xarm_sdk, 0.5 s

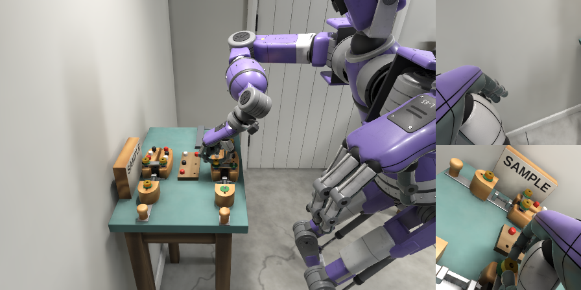R 450 -29 55, -1 1 -100, 100 -9 -1, 6, tips 16 32 107, 18 60 108, 7 45 62, -10 43 56. L 269 441 332, 0 0 -100, -98 -18 0, 96, tips 15 12 123, 21 -106 124, 4 -106 125, -13 -107 122. Base. Camera 438 709 573, 1 -85 -52, -100 -1 0
right.set_servo_cartesian([450.4, -29.2, 54.5, -179.5, -0.5, 84.9])
right.set_gripper_position(52)
right.move_thumb(16.3, 31.8, 106.5)
right.move_index(18.1, 60.2, 107.6)
right.move_middle(6.8, 45.2, 62.5)
right.move_ring(-9.9, 43.4, 55.8)
left.set_servo_cartesian([269.2, 441.0, 332.1, 179.7, 0.1, -79.8])
left.set_gripper_position(850)
left.move_thumb(15.1, 12.0, 123.1)
left.move_index(21.1, -105.7, 124.2)
left.move_middle(4.0, -106.2, 125.3)
left.move_ring(-12.5, -106.9, 121.5)
base.move(0.0, 0.0, 0.0)

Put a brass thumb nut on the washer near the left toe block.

right.set_servo_cartesian([448.8, -28.4, 53.9, -179.9, 0.0, 22.1])
right.set_gripper_position(0)
right.move_thumb(17.8, 39.6, 102.4)
right.move_index(21.0, 48.7, 101.1)
right.move_middle(6.8, 45.2, 62.3)
right.move_ring(-9.9, 43.0, 55.8)
left.set_servo_cartesian([269.3, 440.8, 332.0, 179.7, 0.1, -79.8])
base.move(-0.2, -0.2, 0.0)
